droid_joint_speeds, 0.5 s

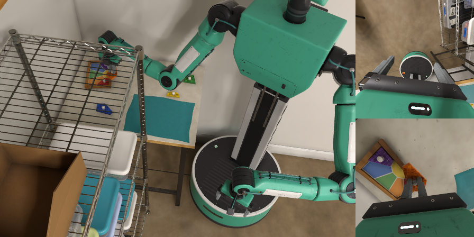R joints 18 21 84 79 -16 -101 82, 211 -775 75, 1 1 -100, -18 98 1, 15. L joints 45 29 -61 99 52 -98 58, 542 124 166, 0 0 -100, 0 -100 0, 110. Torso joints 825. Base. Camera 1135 205 1416, -52 -31 -80, -57 82 5

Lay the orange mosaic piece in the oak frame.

[0.41, 0.34, 0.15, -0.78, -0.44, 0.44, 1.43, 1.00, 0.00, 0.00, 0.00, 0.01, 0.00, 0.00, 0.00, 0.00, 0.000, 0.000, 0.000, 0.000]
